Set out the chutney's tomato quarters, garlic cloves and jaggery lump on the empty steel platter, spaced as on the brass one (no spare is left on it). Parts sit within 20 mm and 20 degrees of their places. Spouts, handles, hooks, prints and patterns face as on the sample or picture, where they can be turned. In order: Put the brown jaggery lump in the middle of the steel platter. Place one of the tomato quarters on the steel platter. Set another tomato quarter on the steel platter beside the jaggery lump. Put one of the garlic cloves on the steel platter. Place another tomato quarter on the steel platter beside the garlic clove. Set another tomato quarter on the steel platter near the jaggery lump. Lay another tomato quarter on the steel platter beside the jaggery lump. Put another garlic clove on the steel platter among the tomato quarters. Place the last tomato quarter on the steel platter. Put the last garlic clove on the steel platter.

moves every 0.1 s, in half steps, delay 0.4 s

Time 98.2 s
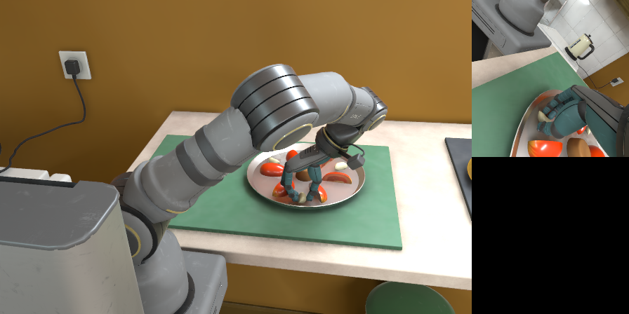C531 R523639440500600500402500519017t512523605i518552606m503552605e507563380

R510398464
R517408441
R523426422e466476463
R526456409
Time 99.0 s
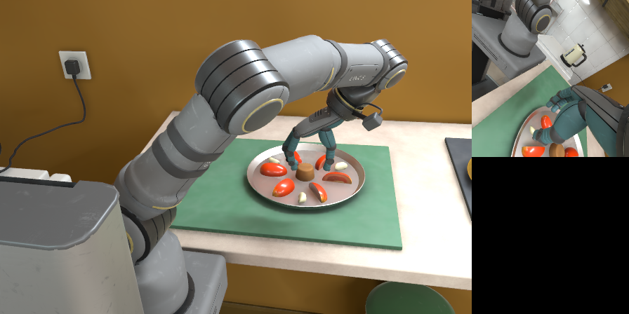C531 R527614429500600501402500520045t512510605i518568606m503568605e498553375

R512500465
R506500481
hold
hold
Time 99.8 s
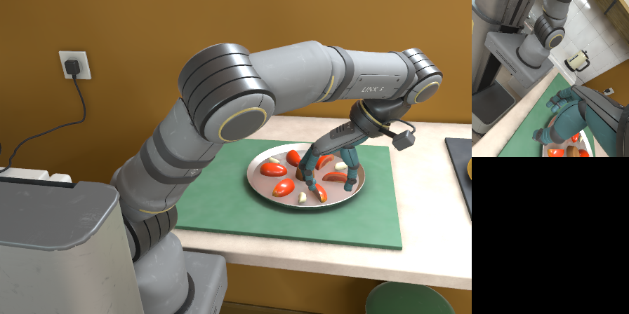C531 R532613411500600500402500520045t512510605i518568606m503568605e494552367

R500500503
hold
hold
hold
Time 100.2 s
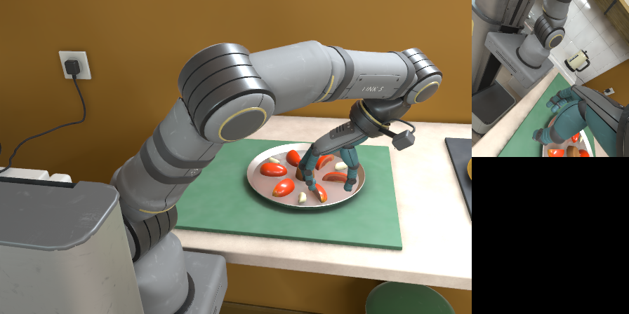C531 R532613411500600500402500520045t512510605i518568606m503568605e494552367

hold
hold
hold
hold
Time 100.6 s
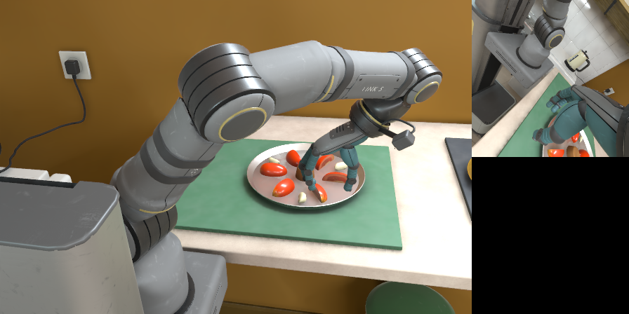C531 R532613411500600500402500520045t512510605i518568606m503568605e494552367

done
